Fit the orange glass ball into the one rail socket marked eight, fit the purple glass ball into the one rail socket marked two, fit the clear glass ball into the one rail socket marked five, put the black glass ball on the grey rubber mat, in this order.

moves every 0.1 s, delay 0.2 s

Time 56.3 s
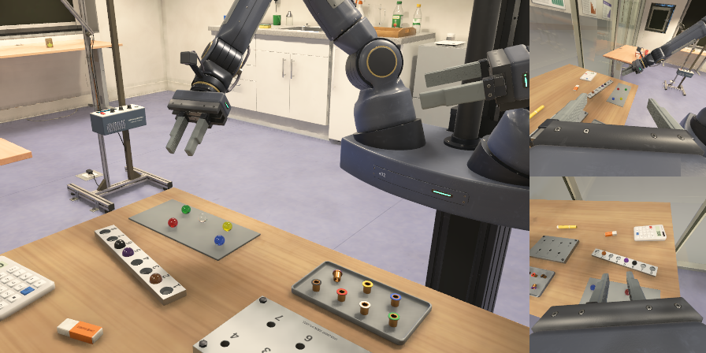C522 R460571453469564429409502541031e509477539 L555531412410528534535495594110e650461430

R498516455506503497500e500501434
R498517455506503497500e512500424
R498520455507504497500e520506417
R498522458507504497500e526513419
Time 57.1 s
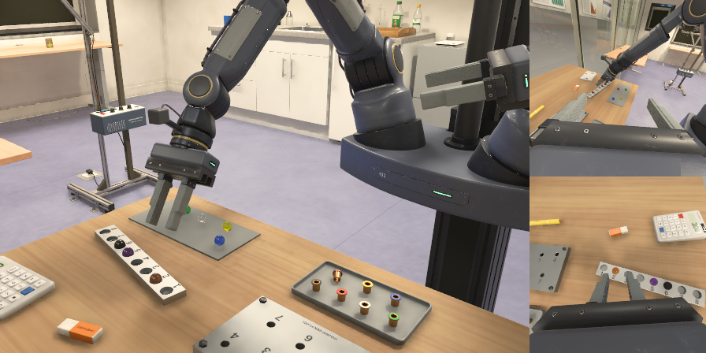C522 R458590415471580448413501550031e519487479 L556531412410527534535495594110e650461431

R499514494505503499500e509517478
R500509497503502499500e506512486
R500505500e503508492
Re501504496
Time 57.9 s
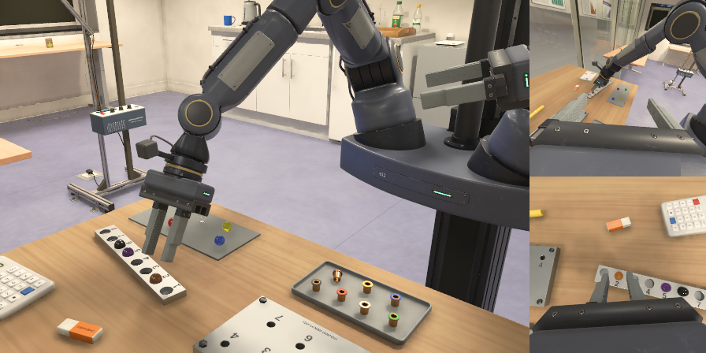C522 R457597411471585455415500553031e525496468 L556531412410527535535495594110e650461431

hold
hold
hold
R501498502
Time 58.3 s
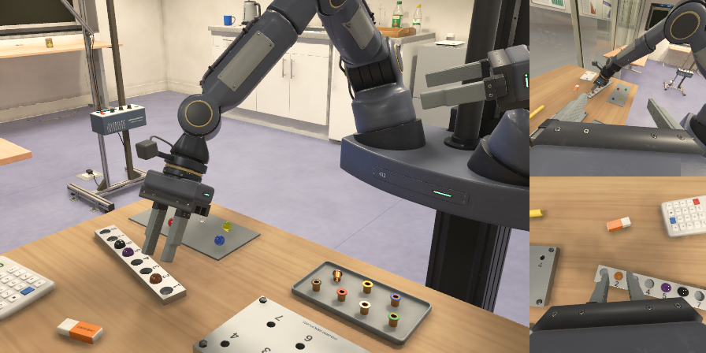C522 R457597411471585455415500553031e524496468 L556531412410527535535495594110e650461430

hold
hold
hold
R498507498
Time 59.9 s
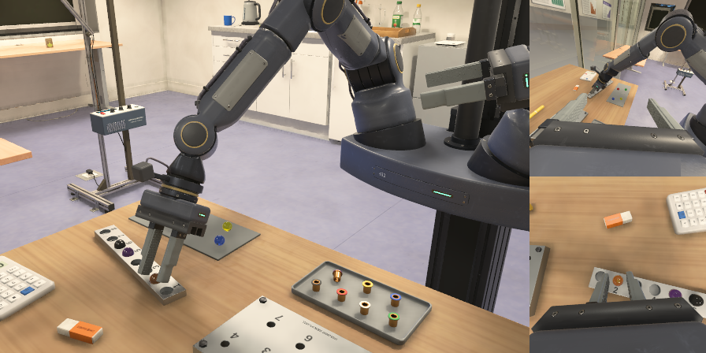C522 R456605408471585455415500553031e521502466 L556531412410527535535495594110e650461431

hold
hold
hold
hold
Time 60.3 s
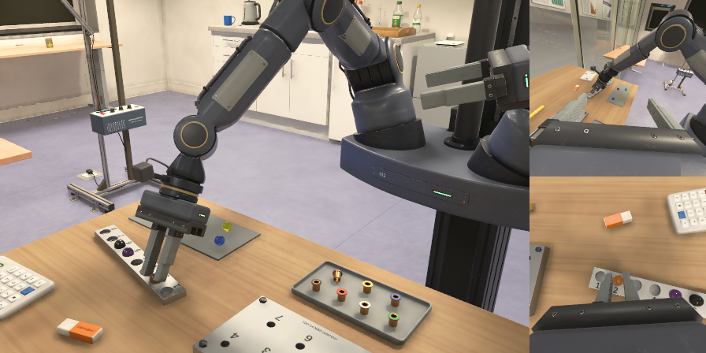C522 R456605408471585455415500553018e521502466 L556531412410527535535495594110e650461431

hold
hold
R500493501
R500487501
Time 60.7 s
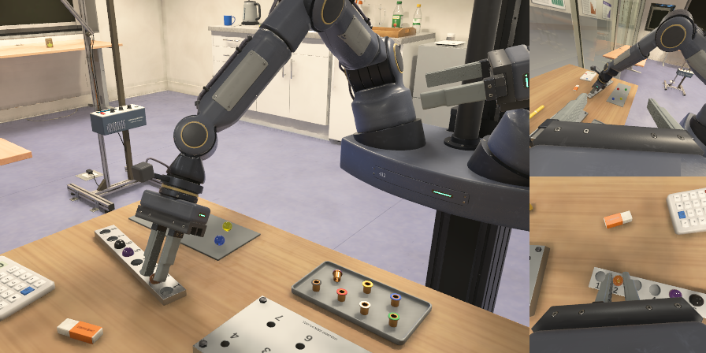C522 R456605408471585455415500553018e521502466 L556531412410527535535495594110e650461431

R499482503500501500500
R496478507
R491477516500502500500
R485478525500503500500
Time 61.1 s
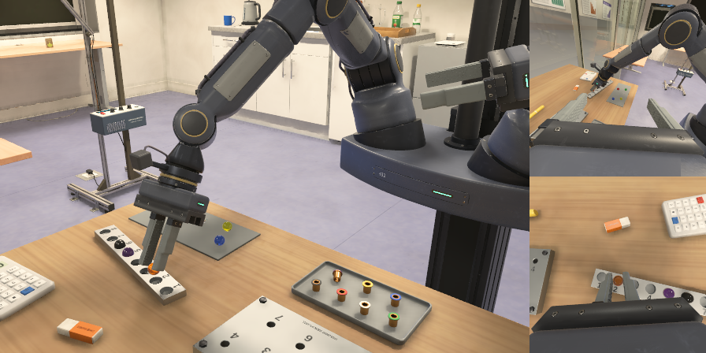C522 R455599409471585455416500554018e523500466 L556531412410527535535495594110e650461431

R479483533500503499500
R475488538500503500500
R475494540500503500500
R474496541500503500500
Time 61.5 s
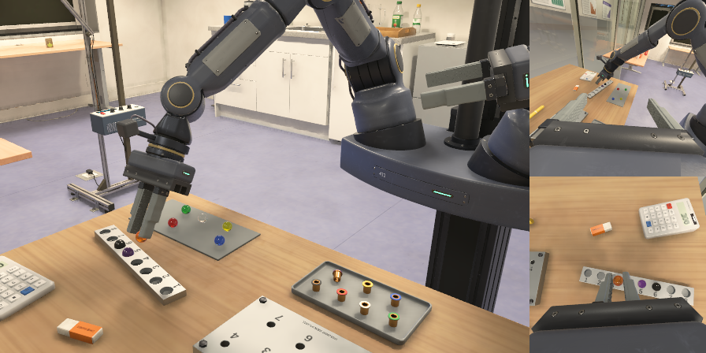C522 R447591421470585457418500557018e522493472 L556531412410527535535495594110e650461431

R474500540500503500500
R474502540500503500500 L501500501
R476504536500502500500
R478507531500502500500
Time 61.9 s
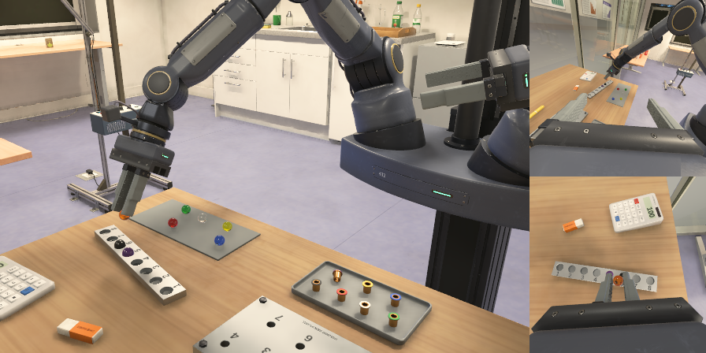C522 R434591440468585458421500562018e511491483 L556531412410527535535495594110e650461430

R481509524500503500500
R485511516500503500500
R491510508500502501500
R496509504
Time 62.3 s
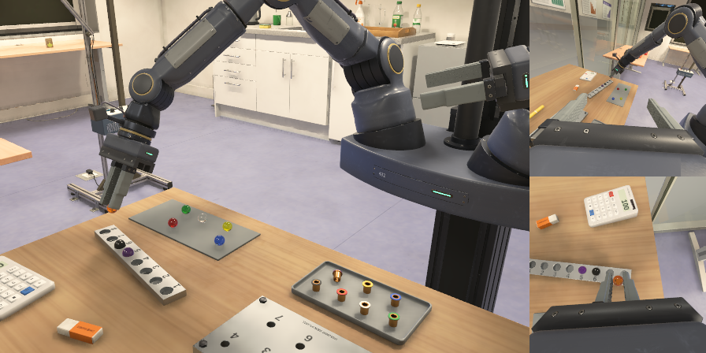C522 R426594450467585459423500564018e506494488 L556531412410527535535495594110e650461430

R499505501500501500500
R500502500
R500500500
hold
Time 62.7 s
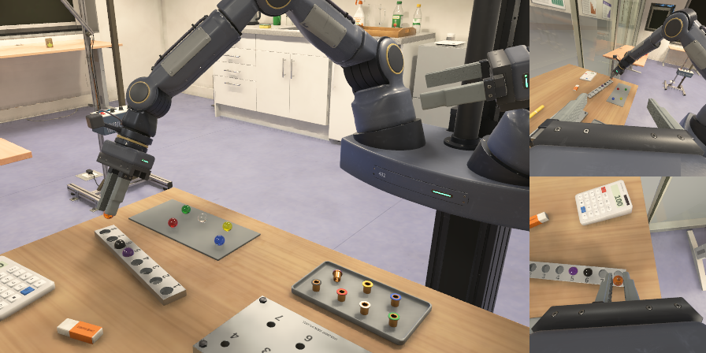C522 R424598451466585460424500566018e503497488 L556531412410527535535495594110e650461430

hold
hold
hold
hold
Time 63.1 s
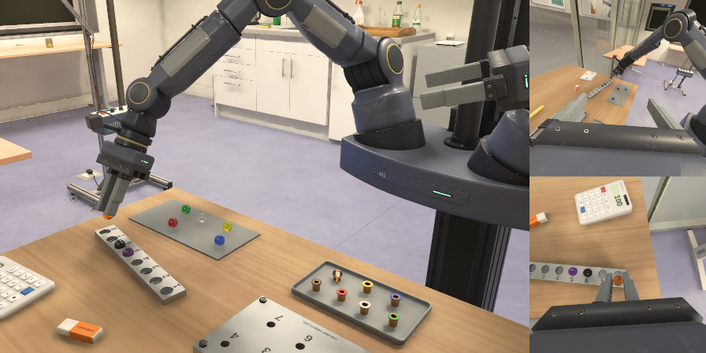C522 R424598451466585460424500566018e503497488 L556531412410527535535495594110e650461430

hold
hold
R501499500
hold
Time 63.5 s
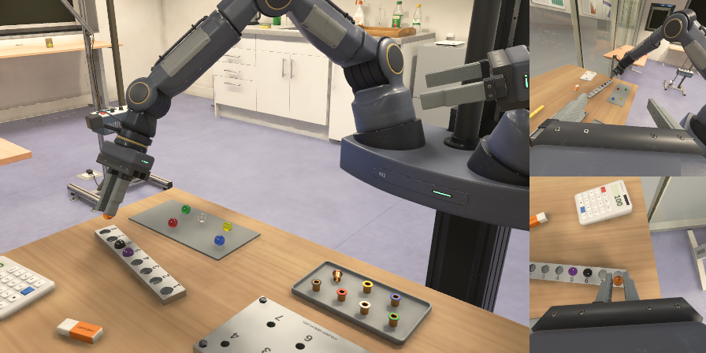C522 R424598451466585460424500566018e503497488 L556531412410527535535495594110e650461430

hold
hold
R499506497
R496512494
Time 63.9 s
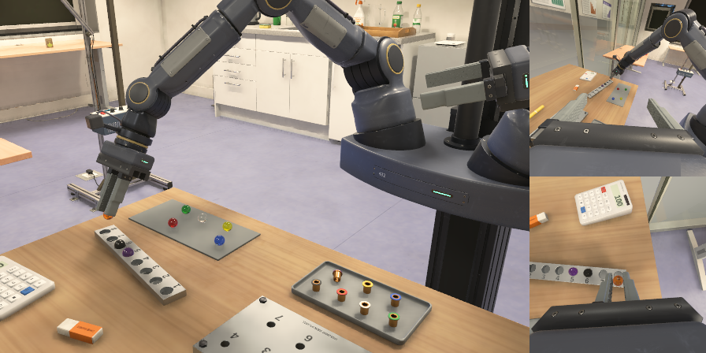C522 R424598451466585460424500566018e503497488 L556531412410527535535495594110e650461430

R496514495
R497511497
R499508499
R501506500
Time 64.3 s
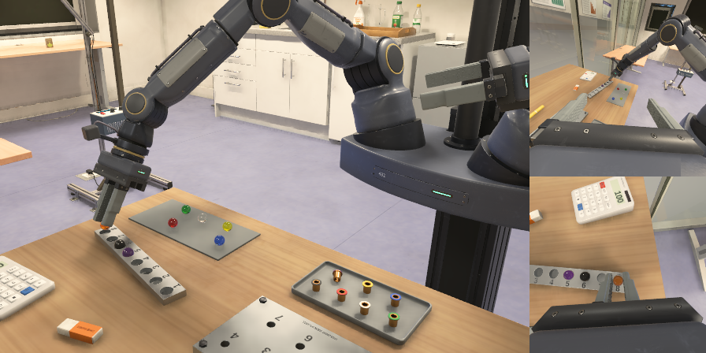C522 R422604449466585460424500566018e501503486 L556531412410527535535495594110e650461430

R501504500
hold
hold
R501500501500500500513
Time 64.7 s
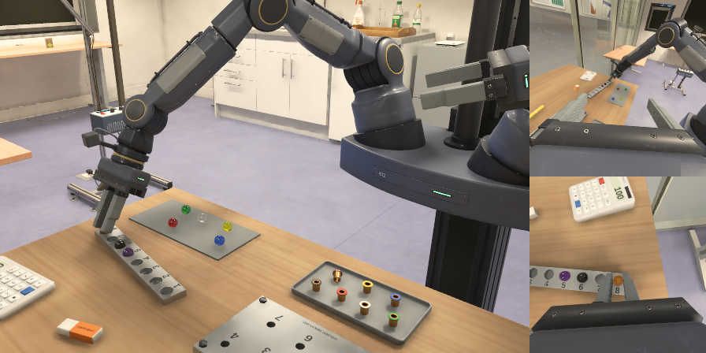C522 R422605449465585460424500566018e500504486 L556531412410527535535495594110e650461430

hold
hold
hold
hold
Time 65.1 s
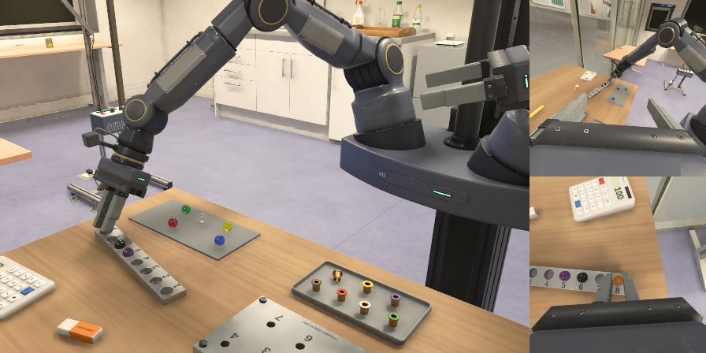C522 R422605449465585460424500566018e500504486 L556531412410527535535495594110e650461430

hold
hold
hold
R501493500
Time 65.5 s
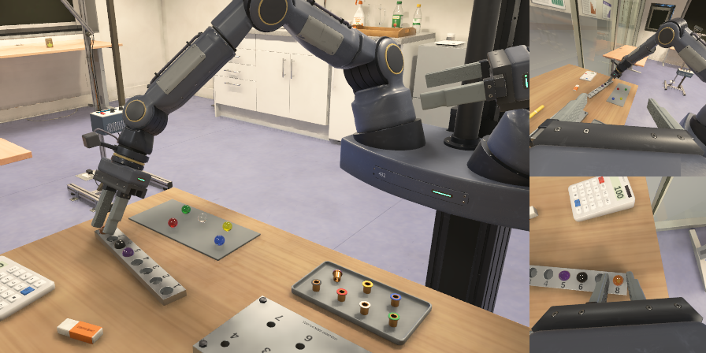C522 R422606449466585460424500566031e500504486 L556531412410527535535495594110e650461430

R501487500
R503480499500496500500
R506477496500491500500
R514476488500487500500
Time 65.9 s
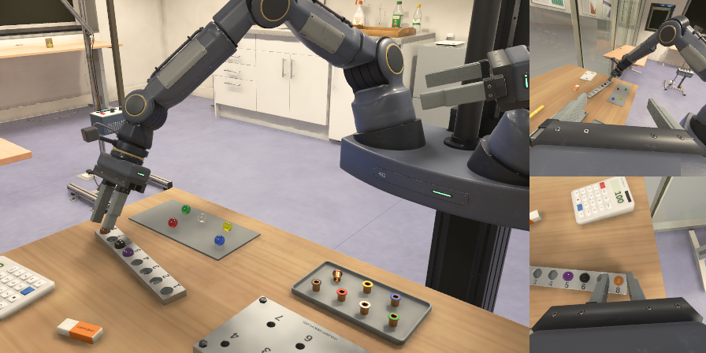C522 R423601448466585459423500564031e501501487 L556531412410527535535495594110e650461430

R523479479500485500500
R529488474500484500500
R530498473500484500500
R525504476500484500500e502503494
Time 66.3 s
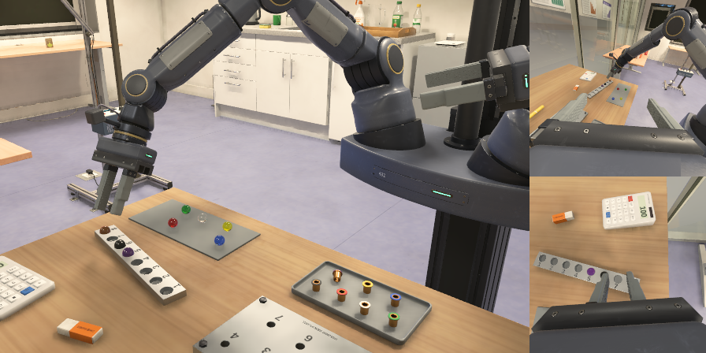C522 R431593440476585453411500546031e505495488 L556531412410527535535495594110e650461430

R518508482500486500500e498508494
R511509488499489500500e495510497
R506508493499491500500
R502505498500495500500
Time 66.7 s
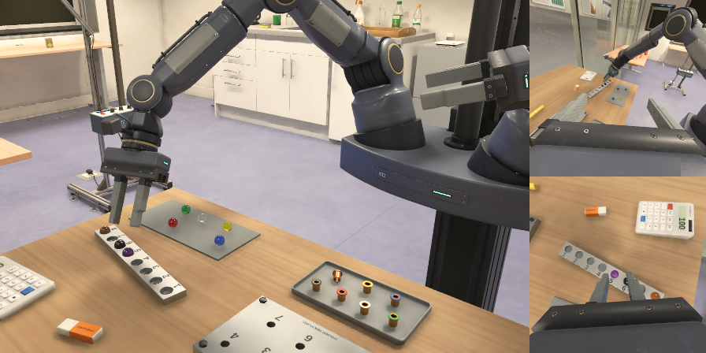C522 R439595432485585449404500528031e505496486 L556531412410527535535495594110e650461430

R501502499500497500500
hold
hold
hold
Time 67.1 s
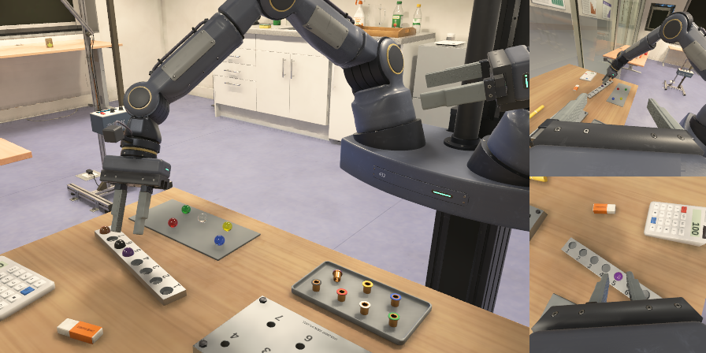C522 R440598431489585448402500520031e503499486 L556531412410527535535495594110e650461431

hold
hold
R499506497
R499513494
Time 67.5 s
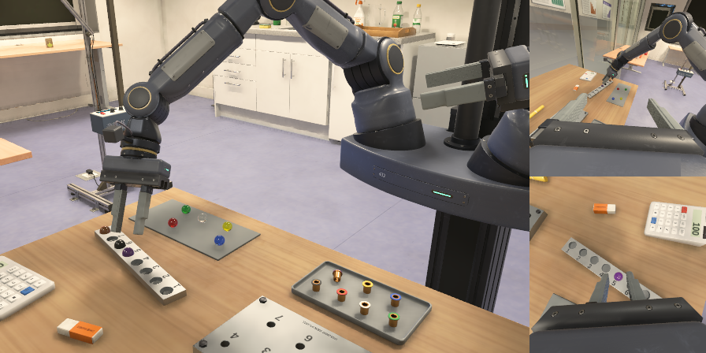C522 R440597431489585448402500520031e503499486 L556531412410527535535495594110e650461431

R499515495
R499512497
R500509499
R501506500
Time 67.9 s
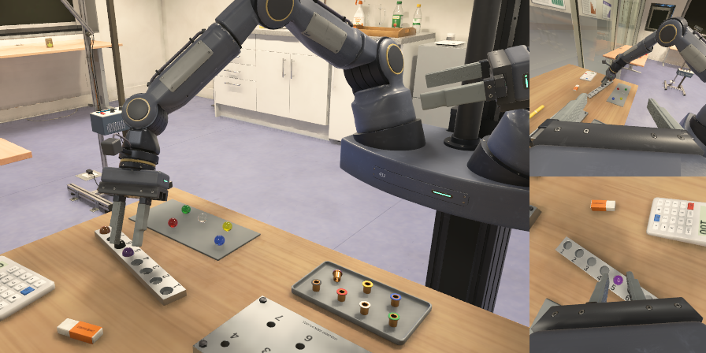C522 R439604428489585448402500520031e502504484 L556531412410527535535495594110e650461431

R501503500
hold
hold
R501499501500500500469
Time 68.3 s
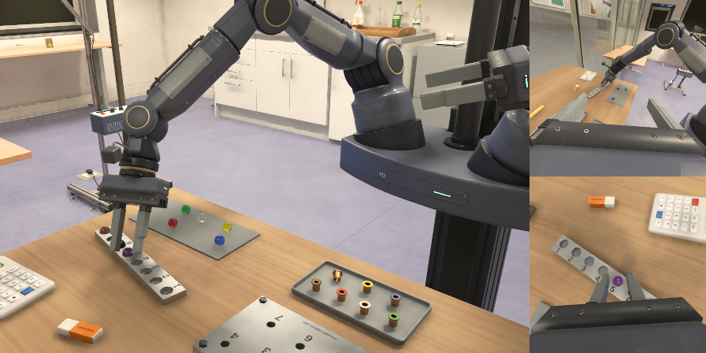C522 R439605428489585448402500520031e501505483 L556531412410527535535495594110e650461431

hold
hold
hold
hold
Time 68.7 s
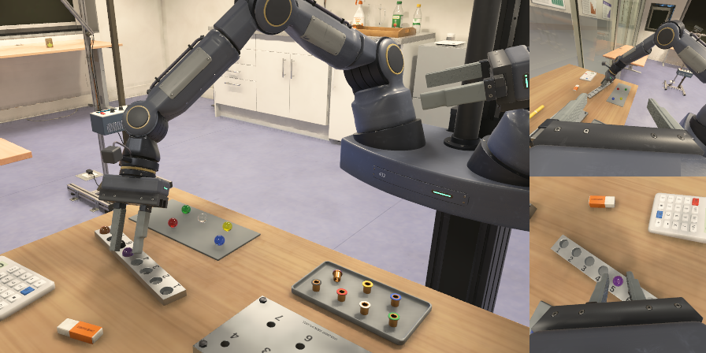C522 R439605428489585448402500521029e501505483 L556531412410527535535495594110e650461431

hold
hold
hold
R500494501
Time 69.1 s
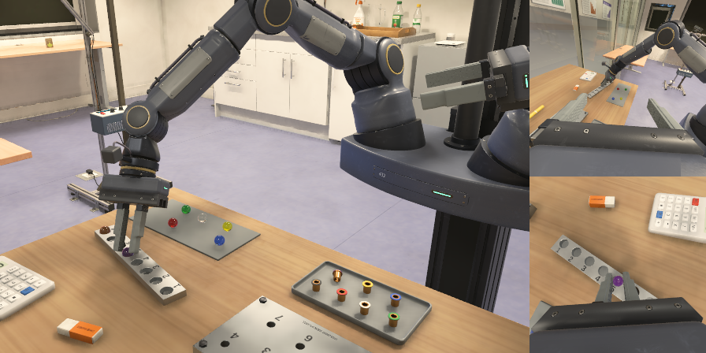C522 R439605428489585448402500521018e501505483 L556531412410527535535495594110e650461431

R501488500
R503480499500502500500
R507476496500505500500
R515477488500507500500
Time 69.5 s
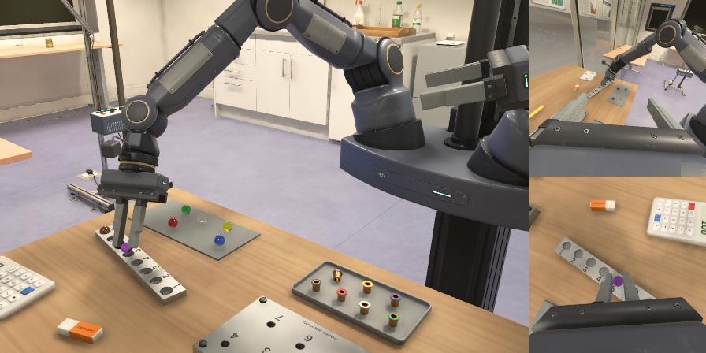C522 R440602428489585448402500521018e502504484 L556531412410527535535495594110e650461431

R524481480500508500500
R529489475500508500500
R530497474500508500500
R525505477500508500500
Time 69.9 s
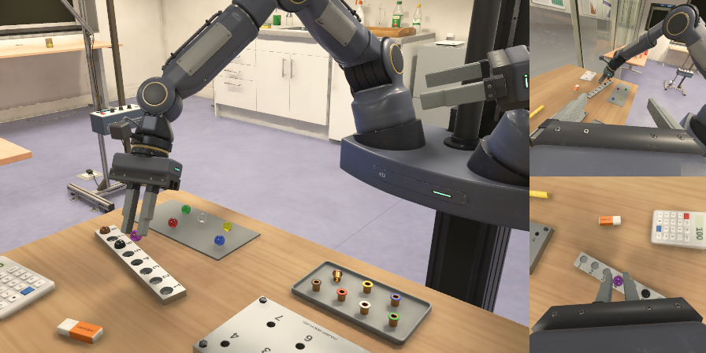C522 R449593420483585450405500533018e513494479 L556531412410527535535495594110e650461431

R518508482500508500500
R510509489500506500500
R504508494500504500500
R502506497500503500500
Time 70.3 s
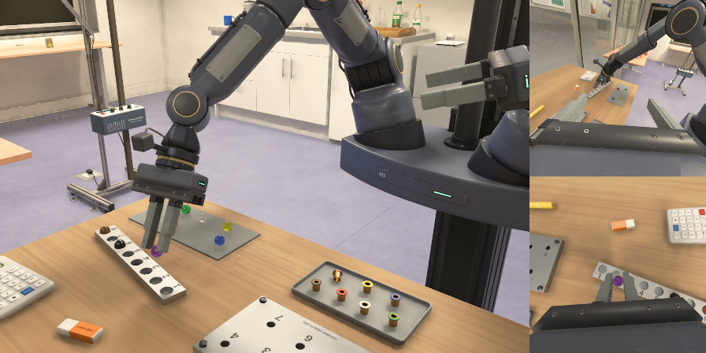C522 R457595412478585452409500542018e519494473 L556531412410527535535495594110e650461431

R500502499
R500500501
hold
hold
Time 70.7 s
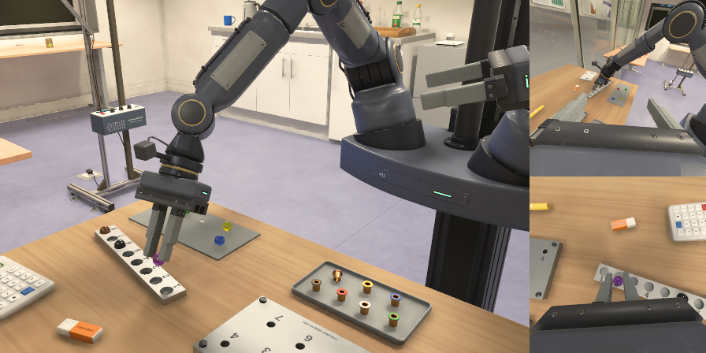C522 R457598411476585453411500546018e521496470 L556531412410527535535495594110e650461431

hold
hold
R499506498
R497513494
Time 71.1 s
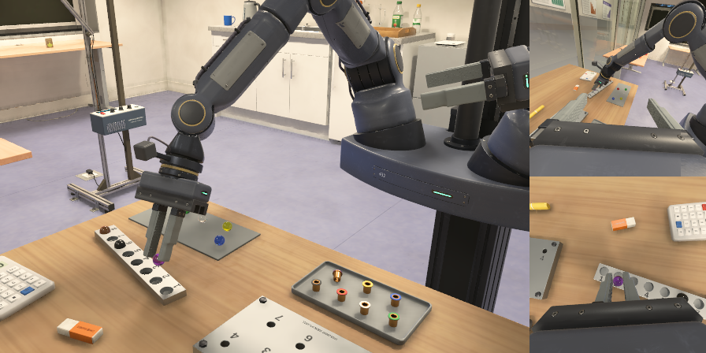C522 R457598411476585453411500545018e521496470 L556531412410527535535495594110e650461431

R497514494
R498512497
R499508499
R500506501
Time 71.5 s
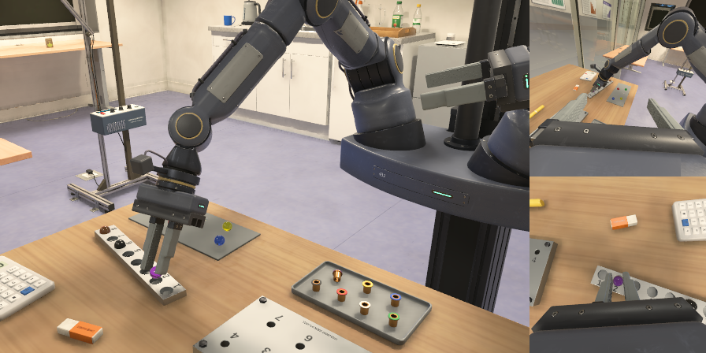C522 R456604408476585453411500545018e519501468 L556531412410527535535495594110e650461431

R500503501
hold
hold
R501500501500500500513
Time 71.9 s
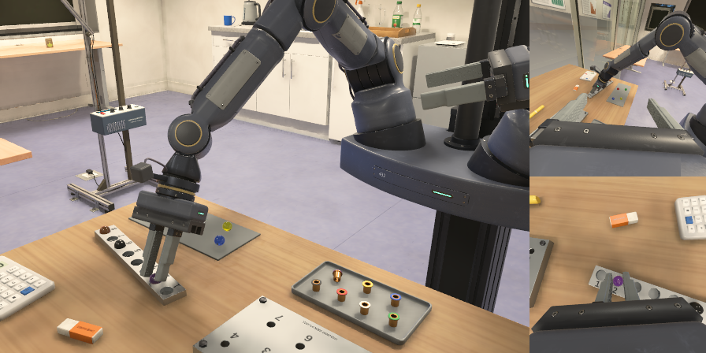C522 R456605408476585453411500545018e518502468 L556531412410527535535495594110e650461431

hold
hold
hold
hold
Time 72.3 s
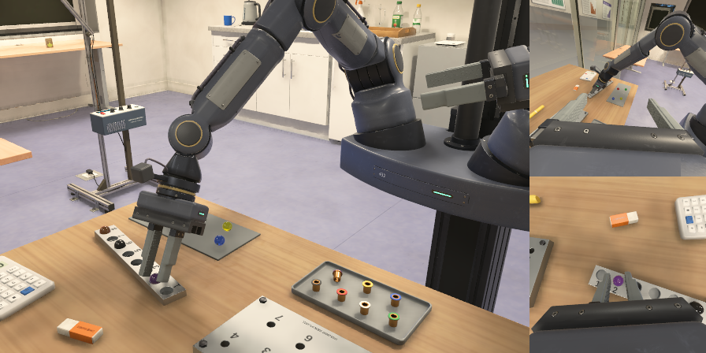C522 R456606408476585453411500545031e518502468 L556531412410527535535495594110e650461431

hold
R500493501
R500487501
R501481504500501500500
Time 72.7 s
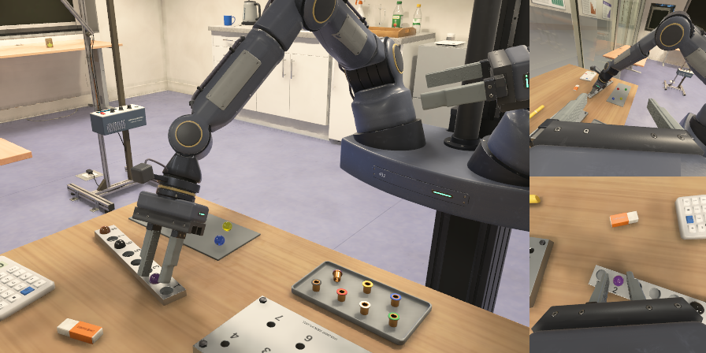C522 R456605408476585453411500545031e518502468 L556531412410527535535495594110e650461431

R503477509500502500500
R506474520501502499500
R508476532501503499500
R510482540501503499500
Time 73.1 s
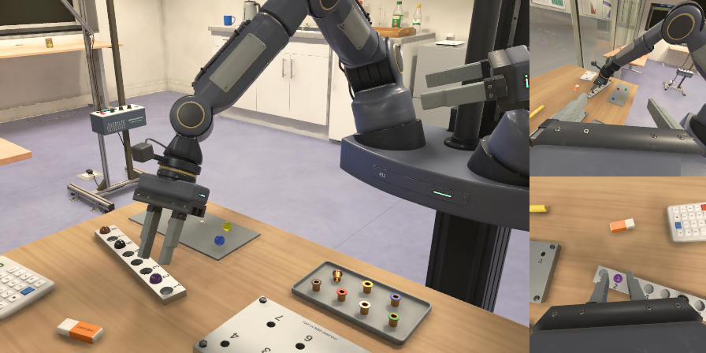C522 R457595413475585454412500547031e522494471 L556531412410527535535495594110e650461431

R512488548502503499500
R513494551502503499500
R514498550501503499500
R514501551501503499500
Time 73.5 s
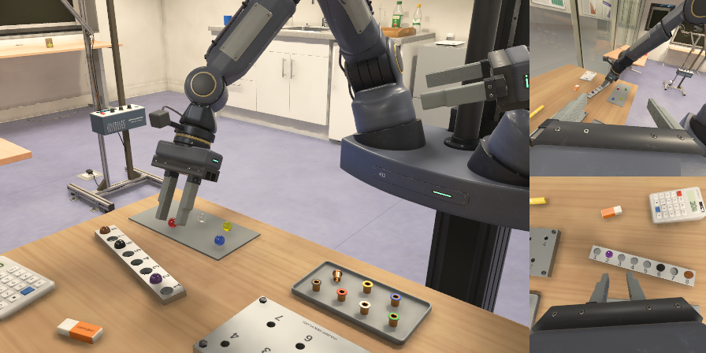C522 R462590432474586457414500552031e523481484 L556531412410527535535495594110e650461431

R513502551501502499500
R512505548502502499500
R510508541502503499500
R508511533501503499500
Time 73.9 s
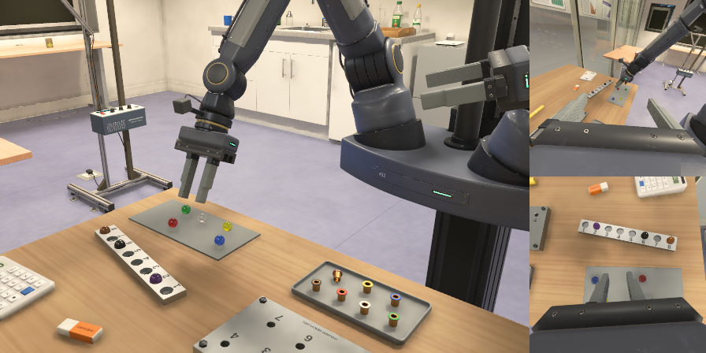C522 R467591454473587459416500555031e519474501 L556531412410527535535495594110e650461430

R505512524501502499500
R503512514501502499500
R502511506
R500507502
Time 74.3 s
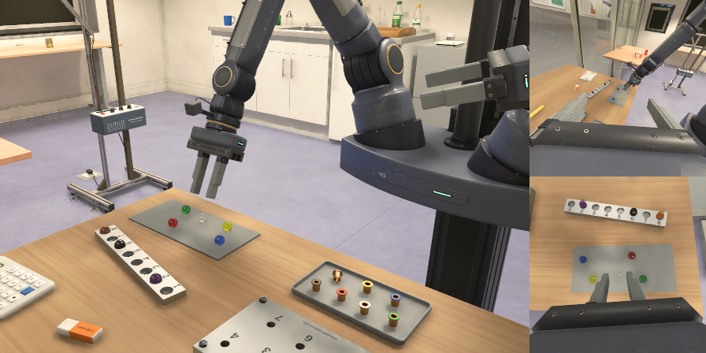C522 R469596464473588462419500558031e513475512 L556531412410527535535495594110e650461430

R500503501500501500500
hold
hold
hold
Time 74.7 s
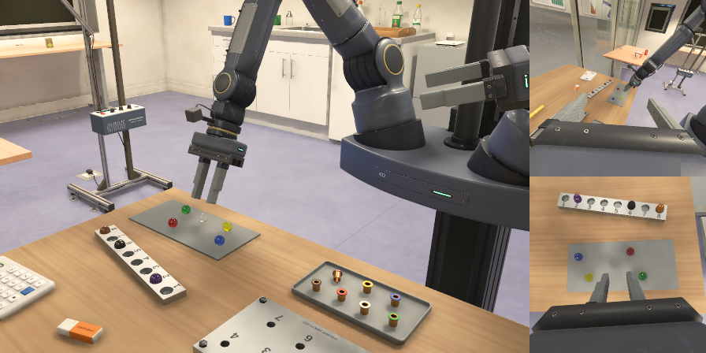C522 R469598465473588462419500559031e510477514 L556531412410527535535495594110e650461430

hold
hold
R498506496
R496512493
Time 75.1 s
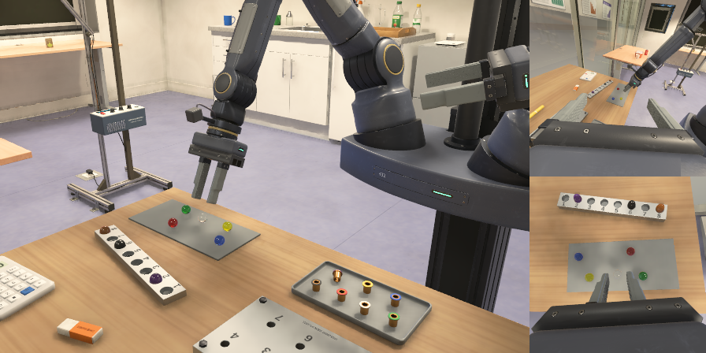C522 R469598465473588462419500559031e510477514 L556531412410527535535495594110e650461430

R496514494
R498512496500500500500
R499509499e487511507
R500506500e490509509
